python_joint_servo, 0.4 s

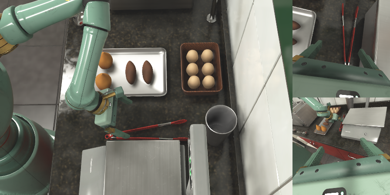R joints 64 43 -30 134 -111 85 -19, 388 -62 282, 18 85 -50, 97 -24 -6, 110. L joints -46 120 35 131 -153 89 93, 454 372 79, 43 39 -82, 68 -73 1, 110. Torso joints 309. Camera 869 120 1234, -33 27 -90, 70 71 -4
right.servo_j([1.114, 0.751, -0.526, 2.342, -1.943, 1.476, -0.332])
right.gripper.move(0.110)
left.servo_j([-0.804, 2.096, 0.605, 2.286, -2.675, 1.559, 1.626])
left.gripper.move(0.110)
torso.move(0.309)

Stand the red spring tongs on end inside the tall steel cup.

right.servo_j([1.113, 0.750, -0.526, 2.341, -1.943, 1.475, -0.333])
left.servo_j([-0.816, 2.114, 0.581, 2.271, -2.678, 1.520, 1.660])
